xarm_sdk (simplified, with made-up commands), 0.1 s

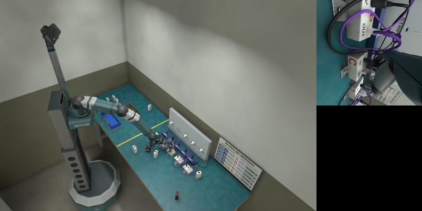R 775 -272 44, 38 -74 -56, 86 51 -8, 3, tips 16 35 106, 18 60 111, 6 45 62. Base. Camera 355 -1446 1617, 18 74 -65, 98 -22 1
arm.set_servo_cartesian([775.5, -271.9, 44.4, -171.4, 55.6, 128.0])
arm.set_gripper_position(24)
arm.move_thumb(16.4, 35.2, 106.0)
arm.move_index(17.8, 60.2, 110.8)
arm.move_middle(6.1, 45.5, 62.1)
base.move(0.0, 0.0, 0.0)

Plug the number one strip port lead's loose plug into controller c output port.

arm.set_servo_cartesian([772.6, -271.2, 36.7, -170.8, 55.4, 128.6])
arm.set_gripper_position(0)
arm.move_thumb(21.6, 61.5, 86.4)
arm.move_index(25.0, 29.1, 86.0)
arm.move_middle(6.1, 45.4, 62.2)
